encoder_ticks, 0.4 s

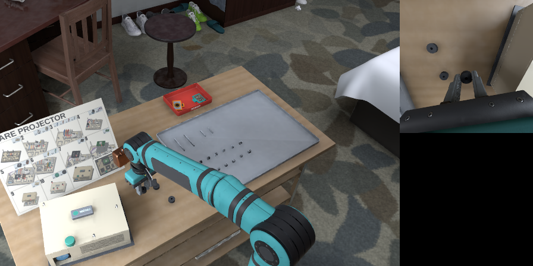R joints 11 -7 116 0 71 -1, 560 -100 77, 0 1 -100, 18 98 1, 24. Camera -11 498 1216, 35 -60 -72, -83 -55 6
2178,1969,3365,2052,2857,2037,24

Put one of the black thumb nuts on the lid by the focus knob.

2124,1944,3298,2051,2948,1712,11
